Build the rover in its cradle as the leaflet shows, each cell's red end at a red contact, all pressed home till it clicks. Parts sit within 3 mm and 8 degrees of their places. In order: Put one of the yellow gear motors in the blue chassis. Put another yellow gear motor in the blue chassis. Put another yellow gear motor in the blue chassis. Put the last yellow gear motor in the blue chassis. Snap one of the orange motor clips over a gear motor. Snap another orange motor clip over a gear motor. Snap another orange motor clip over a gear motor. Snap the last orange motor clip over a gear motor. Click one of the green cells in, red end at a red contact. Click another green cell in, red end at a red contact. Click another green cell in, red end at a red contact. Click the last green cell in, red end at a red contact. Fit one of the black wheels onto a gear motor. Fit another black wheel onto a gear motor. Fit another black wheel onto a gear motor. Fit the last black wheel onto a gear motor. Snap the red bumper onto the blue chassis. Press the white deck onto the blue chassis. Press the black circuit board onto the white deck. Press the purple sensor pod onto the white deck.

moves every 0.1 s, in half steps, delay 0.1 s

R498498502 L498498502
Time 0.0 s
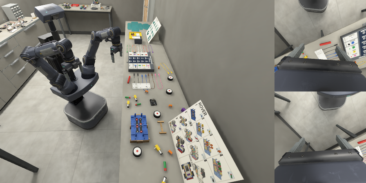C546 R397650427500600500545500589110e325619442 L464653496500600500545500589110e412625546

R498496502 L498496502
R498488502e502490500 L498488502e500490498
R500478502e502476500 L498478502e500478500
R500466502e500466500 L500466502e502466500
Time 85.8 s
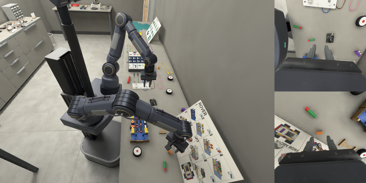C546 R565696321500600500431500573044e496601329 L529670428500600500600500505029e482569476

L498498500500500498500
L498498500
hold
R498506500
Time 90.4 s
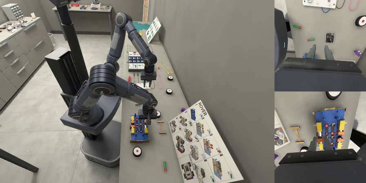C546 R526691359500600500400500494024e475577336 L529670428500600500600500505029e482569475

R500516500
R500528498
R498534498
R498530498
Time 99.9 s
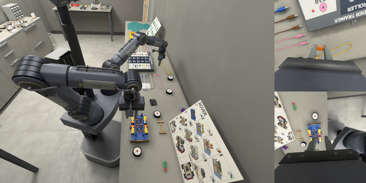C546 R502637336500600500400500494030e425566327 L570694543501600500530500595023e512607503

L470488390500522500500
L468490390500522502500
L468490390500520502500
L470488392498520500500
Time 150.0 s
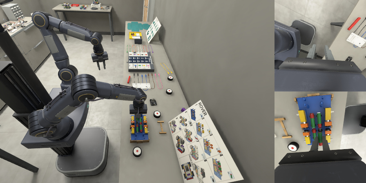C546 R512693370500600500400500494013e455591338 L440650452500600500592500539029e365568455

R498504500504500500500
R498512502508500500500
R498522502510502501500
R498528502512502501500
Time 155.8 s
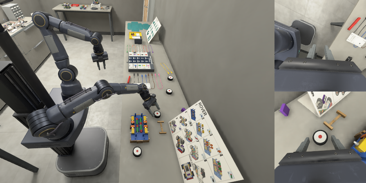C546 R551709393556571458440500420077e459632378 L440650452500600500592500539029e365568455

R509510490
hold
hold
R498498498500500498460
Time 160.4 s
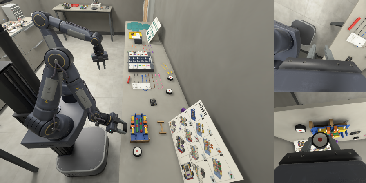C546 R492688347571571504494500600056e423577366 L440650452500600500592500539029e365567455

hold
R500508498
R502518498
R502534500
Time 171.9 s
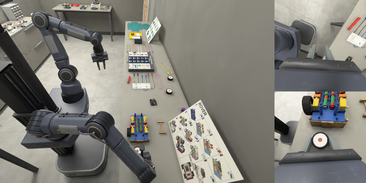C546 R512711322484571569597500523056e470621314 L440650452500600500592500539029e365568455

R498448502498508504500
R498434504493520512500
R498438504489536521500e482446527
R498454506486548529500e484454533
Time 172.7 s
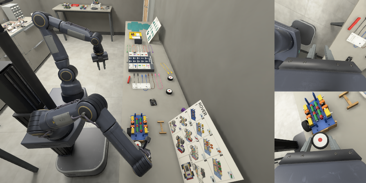C546 R512692324496576564592528472056e463603323 L440650452500600500592500539029e365568455

R491474522492558530500
R491476524494558528500
R489480525494558528500
R488482529497560526500
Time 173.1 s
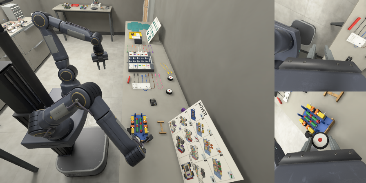C546 R510687329507580560564542436056e458594331 L440650452500600500592500539029e365568455

R486488531499560526500e471472546
R486490529501560524500e471476546
R486492531503562524500e469478546
R486492531505562522500e467478544
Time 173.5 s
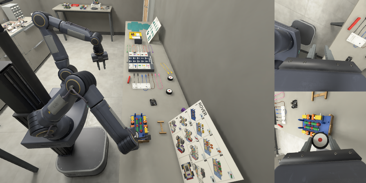C546 R508685336517583554521550416056e451587340 L440650452500600500592500539029e365567455

R486492531505560522500
R486492531507560520500
R486492531509562521500
R484494531511564519500
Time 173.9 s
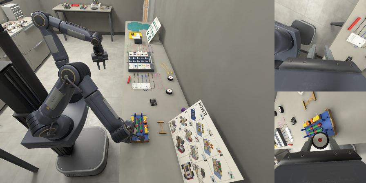C546 R506684342525584548480553418056e444583349 L440650452500600500592500539029e365567455

R484494529511564517500
R486492529513562517500e462490544
R486492529515560515500e462494544
R486494531515560513500
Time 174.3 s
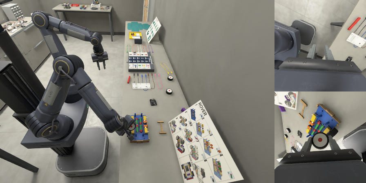C546 R502682349537584540435554447056e435580358 L440650452500600500592500539029e365567455

R486492531517560513500
R486492531519562513500
R486492529521562511500
R484492529522560509500e456496532
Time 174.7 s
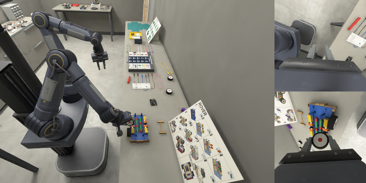C546 R500681355544583534416552483056e426578365 L440650452500600500592500539029e365568455

R484492529524560507500e454496532
R484492529524560505500
R484492529526560505500
R484492529528560504500
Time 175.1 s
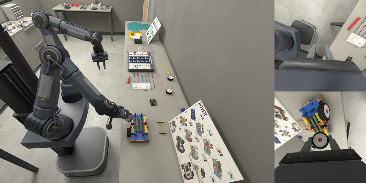C546 R497679362554581524418545535056e416577371 L440650452500600500592500539029e365567455

R486492529530560502500e457498516
R486492529530558502500e459500514
R486494531530558500500
R484498529532556498500
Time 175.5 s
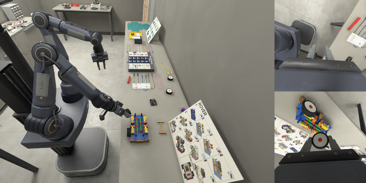C546 R494678369562577516442531575056e407576374 L440650452500600500592500539029e365568455

R485506525532554496500
R487514523534556496500
R491524518532550496500
R495534512528542494500
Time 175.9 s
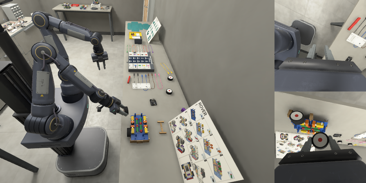C546 R491680375568573507479510597056e399580381 L440650452500600500592500539029e365568455

R498536504518526495500e488558563
R498530500e500542542
R498518498e503522520
Re502506504
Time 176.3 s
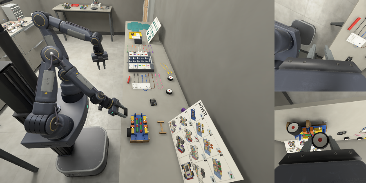C546 R491687376571570504495500600056e397591393 L440650452500600500592500539029e365567455

hold
hold
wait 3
R498500496
hold
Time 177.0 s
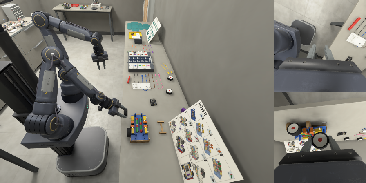C546 R491688376571570504494500600056e397592394 L440650452500600500592500539029e365567455

hold
hold
R500506498
R500518498
R502538498
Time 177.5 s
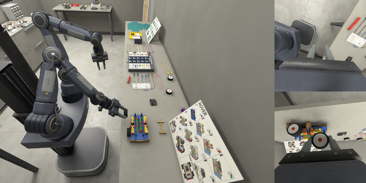C546 R491689376571570504494500600056e398592394 L440650452500600500592500539029e365567455

R502552498
R504558498e514574545
R504556496e514572539
R506540496e515550525
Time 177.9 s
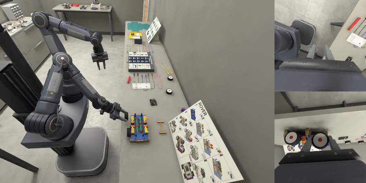C546 R492700376571570504494500600056e400604402 L440650452500600500592500539029e365568455

R510520499
R512506499
R510500499
R510496499
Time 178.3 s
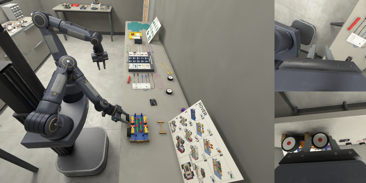C546 R494705376571571504494500600056e404612406 L440650452500600500592500539029e365567455

R510498499
hold
hold
hold
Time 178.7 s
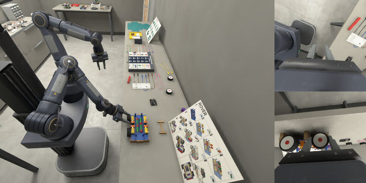C546 R496704376571570504494500600056e406611405 L440650452500600500592500539029e365567455

R508500498
R518500499
R522500499
R530502498
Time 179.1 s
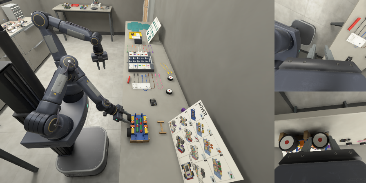C546 R497704376570571504494500600056e407611405 L439650452500600500592500539029e365567455

R530502498
R526502497
R514502497
R502500498500500496500
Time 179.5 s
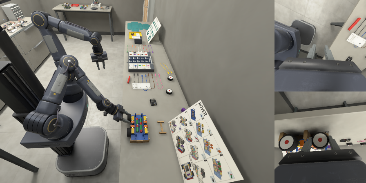C546 R497704376570571504495500600056e408609404 L439649452500600500592500539029e365567455

R492500498
R486500497e481512509
Re488508505
hold
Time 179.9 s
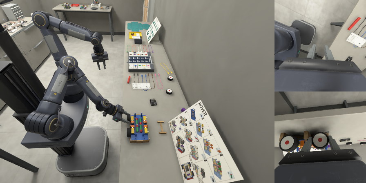C546 R496704376571570504495500600056e405611405 L440650452500600500592500539029e365567455

hold
hold
R496498498
R502500498500500502510
hold
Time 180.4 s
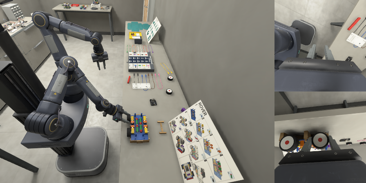C546 R496704376571570504494500600056e405612406 L440650452500600500592500539029e365567455

hold
hold
hold
hold
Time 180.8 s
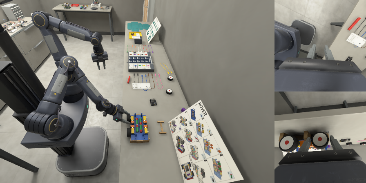C546 R496705376571570504494500600066e406611405 L440650452500600500592500539029e365567455

R498496498 L500500498
R490488497 L508504502500500498500
R478478497 L522508509498498496510
R458460494500500502500 L545518519492492492500
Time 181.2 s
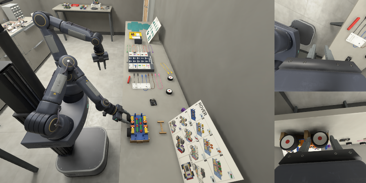C546 R495703376571571504494500600066e405610405 L441650453501600499592500539029e366567455

R446448491500500508500e458418458 L565526524489488485521
R447450481499500516500e484394429 L565528526489488483500
R458462472499502524500e520378395 L555522521489490485500
R464468466498502528500 L551518519491492485500
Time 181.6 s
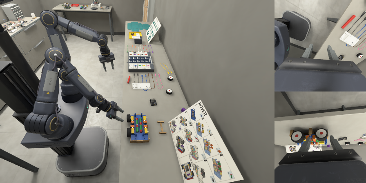C546 R485693373565576503495500600066e399594396 L453656458510599492589495546050e375566457

R466468464498500528500 L551520517491492485511
R470468458500500528500 L549520519489490487500
R476468455500500528500e568432279 L549520519489490487500
R481466453499500526500 L551518519489490487500
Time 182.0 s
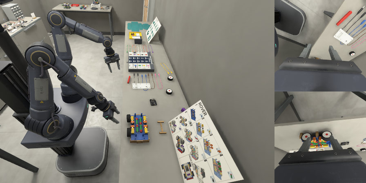C546 R479687365548588503495500600066e411570360 L465661463520597485585491552061e383567459

R473464444498500532500e515486339 L557522521487490485511
R464454426498500542500e492498353 L572530530483488483500
R457448417497500548500 L588534537479484481504
R456446421499500548500 L596538539477484479500
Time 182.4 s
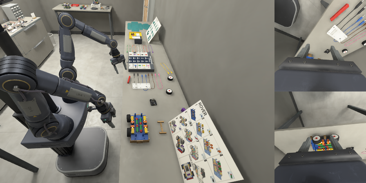C546 R473678352524597501495500600066e415565323 L479666468532592476579488560077e395569463

R461454436500500540500 L596538539475484479500
R474470455499500524500 L594536539473484478500
R487484475 L592534537473486478500
L596534539473486480500
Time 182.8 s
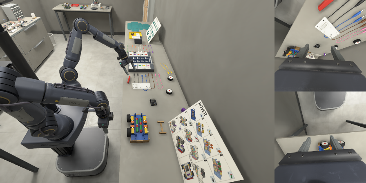C546 R467670340501600500494500600066e409566311 L500675477548580465569490571077e410579474

R496498496500500502500 L594536537473486480500
R498500498 L588540535473488480500
L574550530473490482500
L549562519479492487500
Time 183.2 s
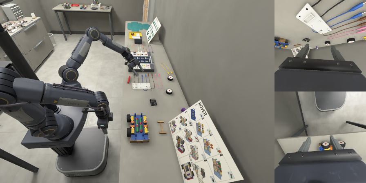C546 R466670339500600500494500600066e409566310 L519684486561565455562496579077e423597487

L526562507484494491500
L510548501492496494500
L502526498
L498510496
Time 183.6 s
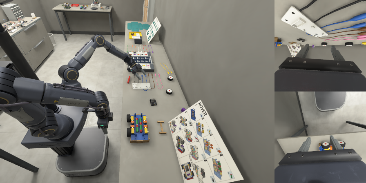C546 R466670339500600500494500600066e409566311 L525696488567557452559500581077e428613494

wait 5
L498496498
hold
hold
hold
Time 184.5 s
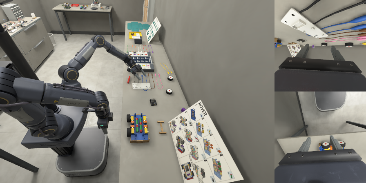C546 R466670339500600500494500600066e409566311 L525696487567557452559500581077e428614495

B502499500
B510495500
B521489499
B532484499
B542479499
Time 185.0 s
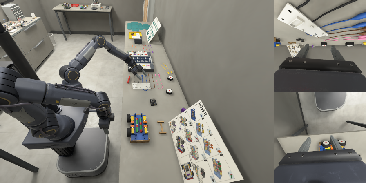C546 R470669338500600500494500600066e413566309 L528696486567557452559500581077e432614493

L500498498 B550474499
B554472498
B557471498
B558471498
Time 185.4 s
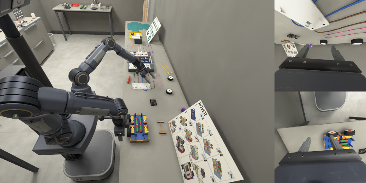C546 R491670328500600500495500600066e434566300 L550696476566557452559500581077e453614484

B555472498
B550474498
B543478499
B532484499
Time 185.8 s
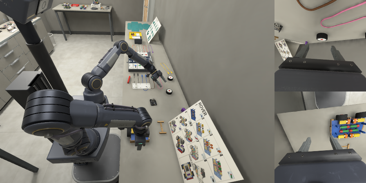C546 R515670317500600500496500600066e457566289 L575696465566557451559500580077e478614473

B521489499
B511494499
hold
hold
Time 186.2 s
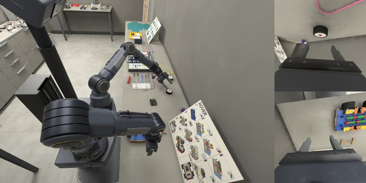C546 R526670312500600500496500600066e467566284 L586696460566557451560500580077e489614468

hold
hold
hold
hold
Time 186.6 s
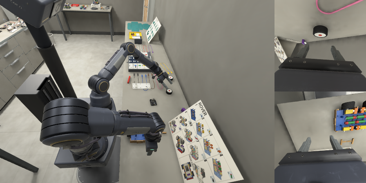C546 R525670312500600500496500600066e467566285 L586696460566557451560500580077e489614468

hold
L500506496
L502516494
L505530490
L507542486
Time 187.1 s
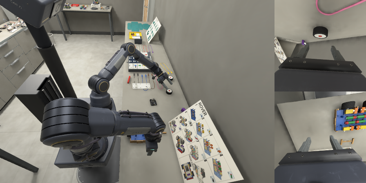C546 R525670312500600500496500600066e468566285 L586698459566557451560500580077e490615468

L507550486
L507548490
L504534492
L502520494
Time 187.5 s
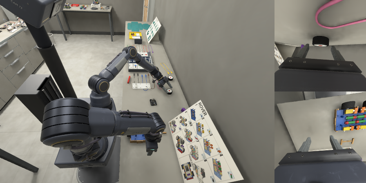C546 R526670312500600500496500600066e468566285 L588707457566557451560500580077e492623469

L502508498
hold
L498498498
L498496498500500500460
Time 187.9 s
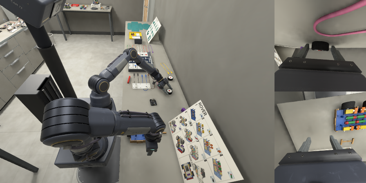C546 R525670312500600500496500600066e467566285 L589711457566557451560500580077e493626470

L498498498500500500460
L498498500500500500460
hold
L498498500500500500460
L498498498500500500460
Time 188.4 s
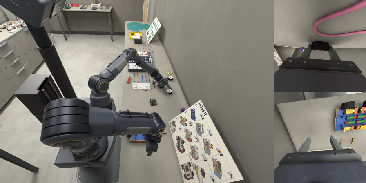C546 R525670312500600500496500600066e467566285 L589711457566557451560500580056e493626470

L498498498500500500490
L498498498500500500490
L498498498500500500490
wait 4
L498484498
L498468498
L496442494502500504500
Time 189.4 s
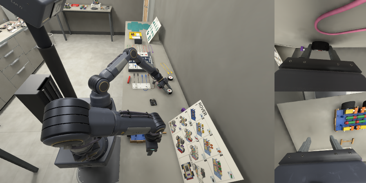C546 R526670312500600500496500600066e468566285 L589710457566557451560500580056e493625470

L493426486501500510500
L480432455501500524500
L466454426500498538500
L457476407502496542500
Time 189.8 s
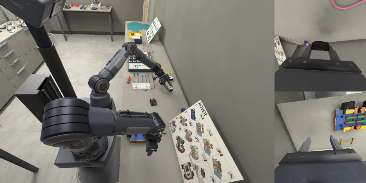C546 R525670312500600500496500600066e468566285 L586697450558565452559507581056e493611464

L453490401504494542500
L452498397504494544500
L452498399506492544500
L450496397508492544500e526456401
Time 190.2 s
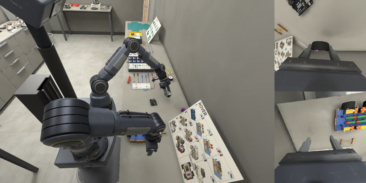C546 R525670312500600500496500600066e468566285 L576695430537582455550523584056e496596448

L452494399508490542500e524464401
L452494399510490543500
L451496401510490541500
L451494401512490541500
